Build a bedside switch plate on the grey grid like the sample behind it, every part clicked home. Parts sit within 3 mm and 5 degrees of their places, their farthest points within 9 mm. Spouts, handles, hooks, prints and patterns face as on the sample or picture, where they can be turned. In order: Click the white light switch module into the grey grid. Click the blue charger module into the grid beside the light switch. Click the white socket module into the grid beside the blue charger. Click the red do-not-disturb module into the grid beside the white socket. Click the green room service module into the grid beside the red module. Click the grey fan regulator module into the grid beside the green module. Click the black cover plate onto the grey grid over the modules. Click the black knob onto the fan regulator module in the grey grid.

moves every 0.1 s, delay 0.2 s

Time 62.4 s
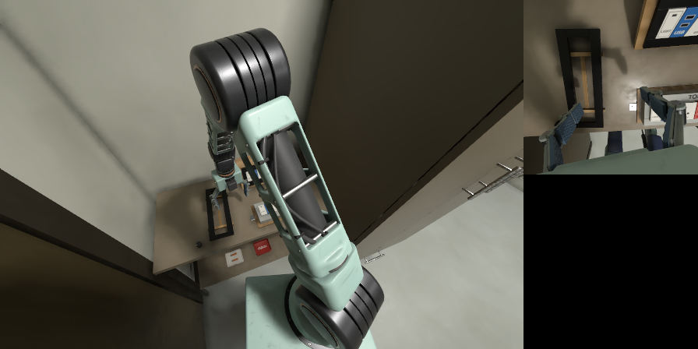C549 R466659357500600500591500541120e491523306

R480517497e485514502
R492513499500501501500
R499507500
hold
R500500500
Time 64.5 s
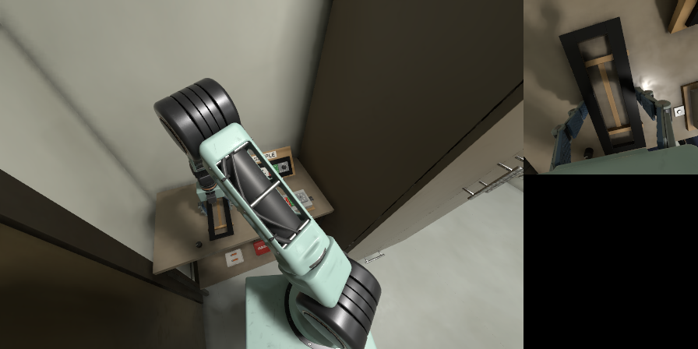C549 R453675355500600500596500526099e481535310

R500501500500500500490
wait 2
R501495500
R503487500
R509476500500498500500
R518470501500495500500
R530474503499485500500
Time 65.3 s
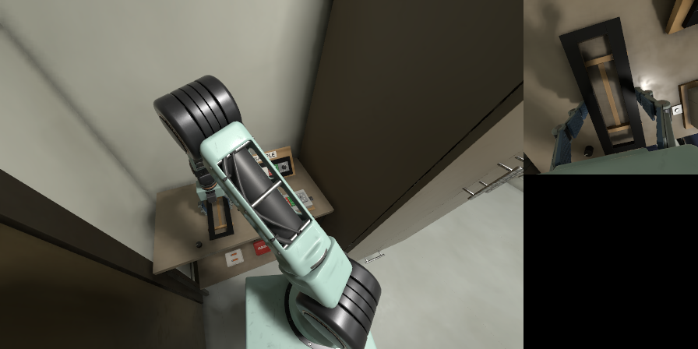C549 R454671355500600500596500527099e484530308

R540483503499475500500
R544491504499470500500
R544497503500469500500
R544500503500468500500
R544500503500467500500
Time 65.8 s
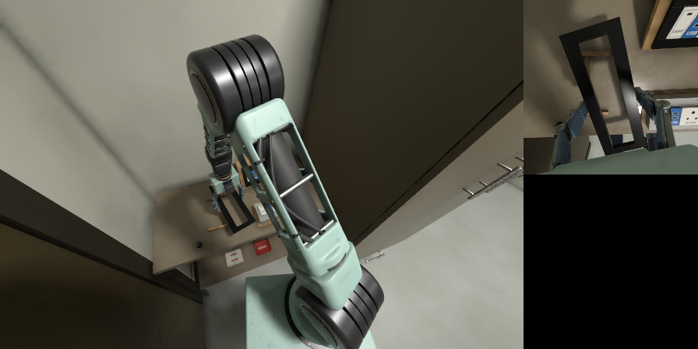C549 R474661357500600500578500563099e501520310

R544499504499467500500
R544500504499468499500
R544500504500468499500
R545500503500467500500
R546500503500467500500
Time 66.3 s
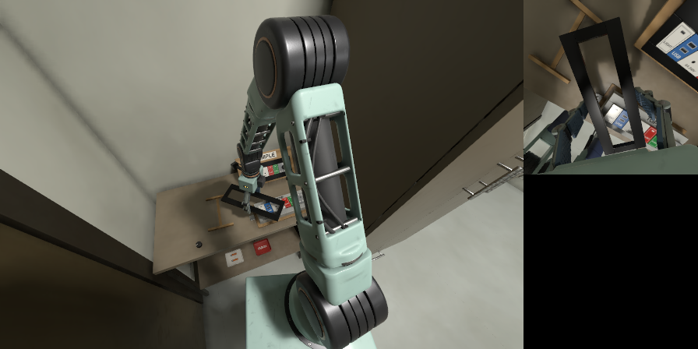C549 R498661359500600500526500596099e519517314

R545501504500469500500
R543503503500475500500
R539506503500483500500
R527508502500491500500
R513509501
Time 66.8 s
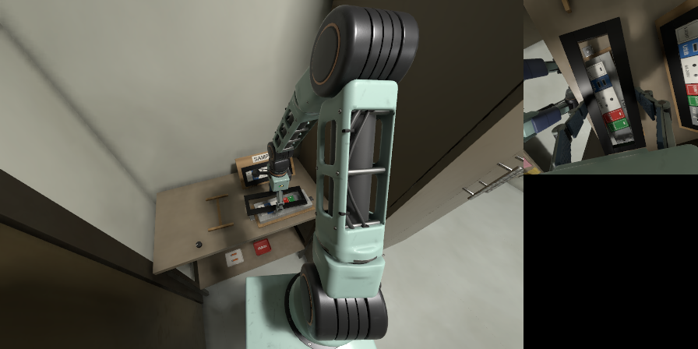C549 R523662360500600500472500596099e537517317

R505505500
R501501500500500499500
hold
hold
R500502499
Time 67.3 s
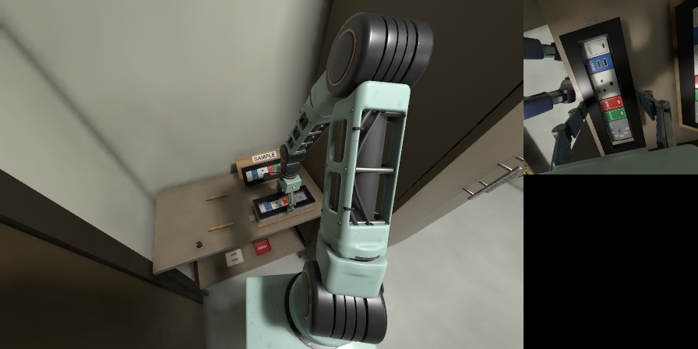C549 R528665361500600500467500595099e539518318

R500504498501499500500
R499507499
R499508500
R500510500
R500511500
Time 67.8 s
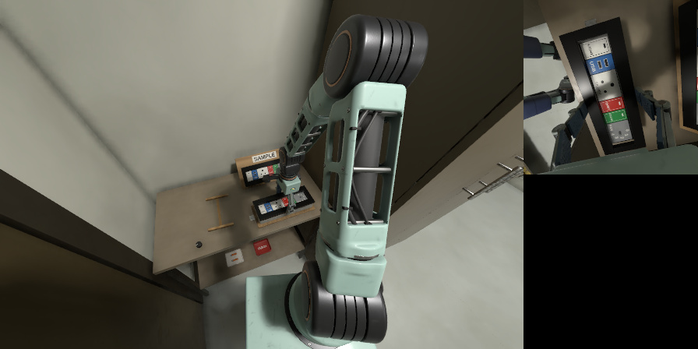C549 R528667360501600501466499594099e538520320

R500512500
R501515501
hold
R501515500
hold
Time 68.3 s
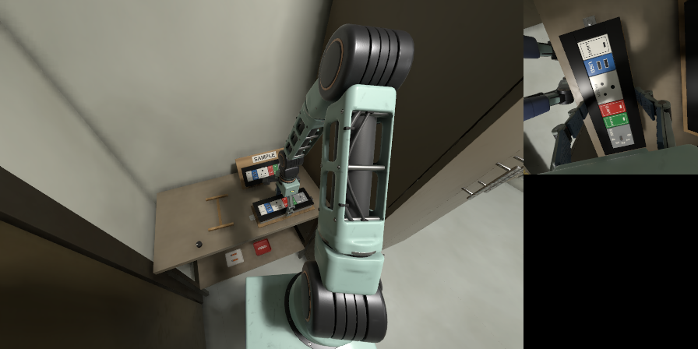C549 R528670361501600501467499594099e538521323

hold
R500506501
R500500501
R500499501
hold
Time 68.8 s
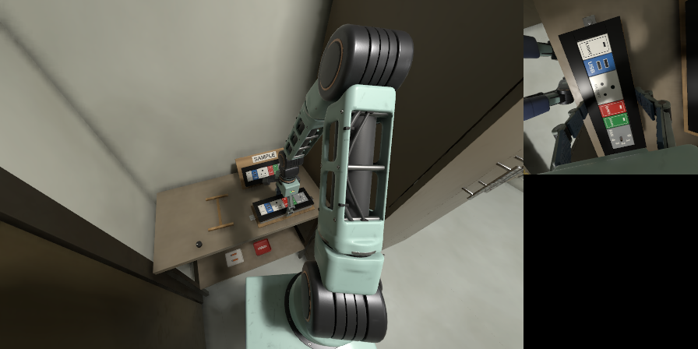C549 R528669360501600501467499594098e538521322

R500498501
hold
hold
R500499501500500500517
R500500501
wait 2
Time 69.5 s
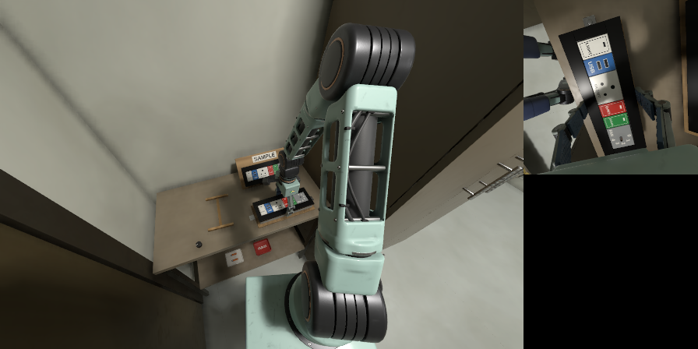C549 R528670360500600501467499594101e538521322

hold
hold
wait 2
R500494499499500501460e500496496
R497486498499500501460e500491491
R487478494499500500460
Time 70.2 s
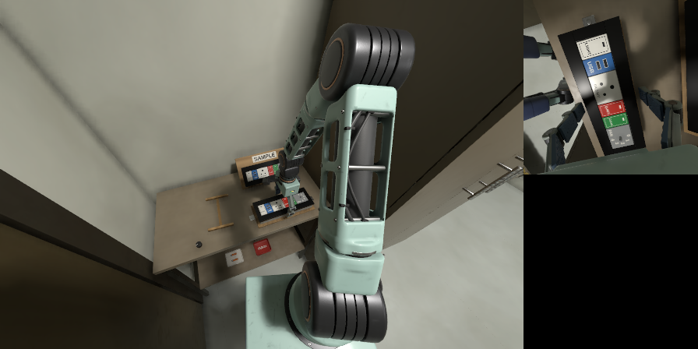C549 R528669360500600501467499594116e538520321

R476475488500500500460
R465481482500499500460
R457489478500498500463
R453496477500498500500
R453499476499498500500
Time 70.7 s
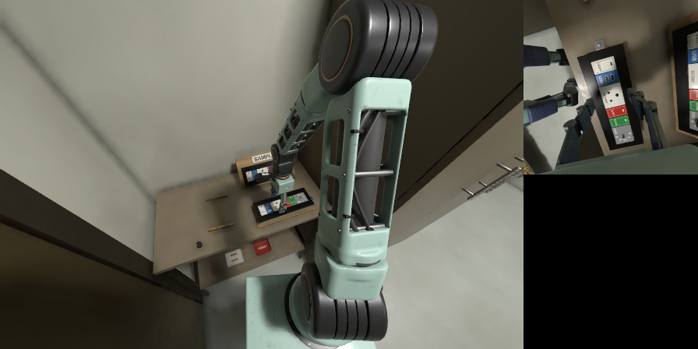C549 R518660356500600500466499594066e533514313

R454500477499498500500
R453500477500497500500
R453500477
R453500476500498501500
R453500477499498501500
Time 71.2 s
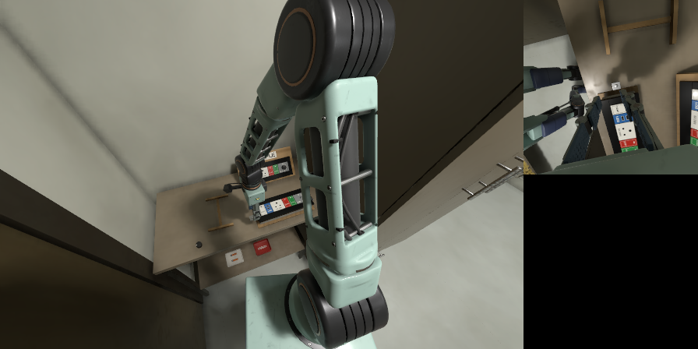C549 R490658341500600501462500592044e516513306

R453500478499498500500
R452500477500497501500
R453501476500497501500
R453501477500498501500
R454502478500498500500
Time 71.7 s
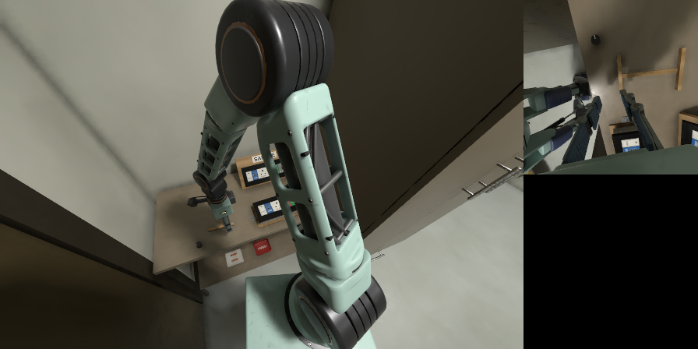C549 R463658328500600500458500591044e502515302

R459507479
R464512482500499501500
R477514490e480512497
R490513496
R498507499
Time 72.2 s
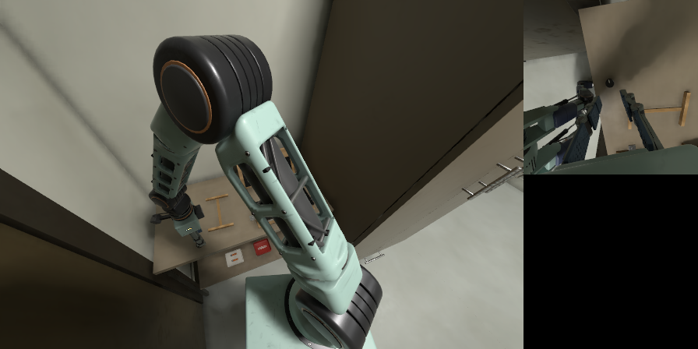C549 R442661318500600500455500589044e490520300

R500502500
hold
hold
R500503500
R500507500499500499500
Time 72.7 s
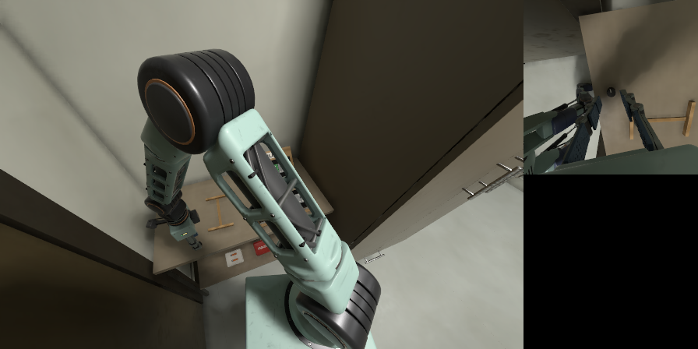C549 R439665317499600500455499589044e487522300

R500512500
R499515501500500500500
R499515501
R500513500
R500510500
